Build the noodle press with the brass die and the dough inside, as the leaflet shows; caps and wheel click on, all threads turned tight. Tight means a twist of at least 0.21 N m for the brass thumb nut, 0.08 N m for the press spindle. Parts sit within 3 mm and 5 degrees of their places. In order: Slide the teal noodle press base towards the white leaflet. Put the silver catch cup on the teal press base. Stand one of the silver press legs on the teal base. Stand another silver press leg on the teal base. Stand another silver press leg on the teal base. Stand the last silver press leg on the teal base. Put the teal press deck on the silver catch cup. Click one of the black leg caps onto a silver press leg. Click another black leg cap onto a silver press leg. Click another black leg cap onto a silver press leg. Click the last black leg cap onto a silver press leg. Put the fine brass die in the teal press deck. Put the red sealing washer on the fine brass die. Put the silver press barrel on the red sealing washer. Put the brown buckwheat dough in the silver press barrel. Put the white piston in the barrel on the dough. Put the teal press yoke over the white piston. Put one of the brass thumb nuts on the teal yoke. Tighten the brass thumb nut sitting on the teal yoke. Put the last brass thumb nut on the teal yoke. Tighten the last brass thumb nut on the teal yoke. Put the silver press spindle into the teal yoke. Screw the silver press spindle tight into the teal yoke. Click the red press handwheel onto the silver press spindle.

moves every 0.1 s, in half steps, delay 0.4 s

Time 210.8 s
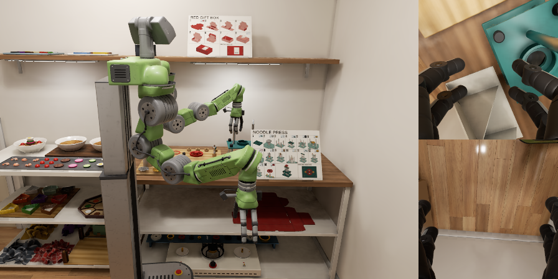C517 R536647472500600500488500599126t518426647i518574647m482574647r482426647e473610509 L546621697500600501534499594053t519534647i518465647m482466646r482534646e487582651

L464482523500462500500
L460504527500462500500e479502507
L456526529500462500500e476514506
L455536531500460500500e476522506
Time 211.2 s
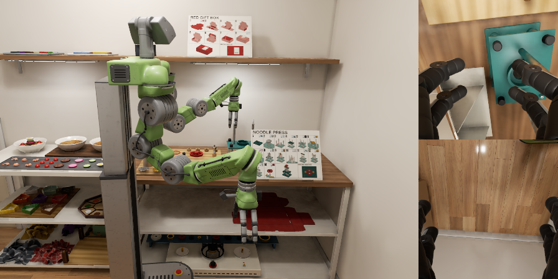C517 R536647472500600500488500599126t518426647i518574647m482574647r482426647e473610509 L540612700500600500505500600053t519534647i518465647m482465646r482534646e485576653

L451544533500460500500e475528509
L448546536500460500500e475526509
Re502498499 L447548537500462500500e475526507
L445548538500462500500
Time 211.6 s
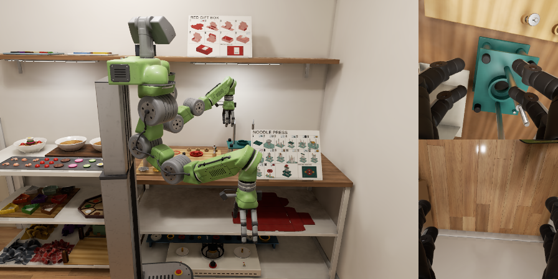C517 R536647472500600500488500599126t518426647i518574647m482574647r482426647e473610509 L532616706500600500477500597053t519534647i518465647m482465646r482534646e480579654

L445548538500460500500
L444552541501460502500
L442552542503460501500
L442552542502460499500
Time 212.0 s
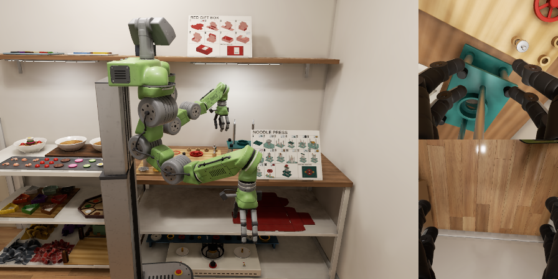C517 R536647472500600500489500599126t518426647i518574647m482574647r482426647e473610509 L522625713500600500453500588053t519534647i518465647m482465646r482534646e476583656

L442552542500460500500
L442550542500462500500
L442550542500462500500
L443550539502460499500e479522516
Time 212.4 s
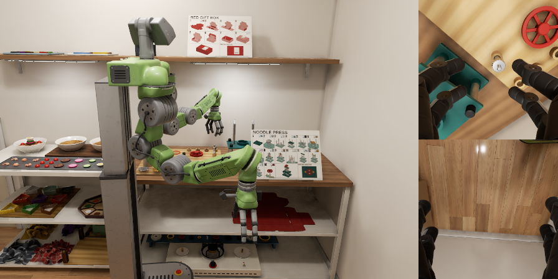C517 R536647472500600500488500599126t518426647i518574647m482574647r482426647e473610509 L509637723500600500427500568053t519534647i518465647m482465646r482534646e470593659

L445550538503460501500
L447550537503460501500
L448546536502462499500
L449542534502462499500
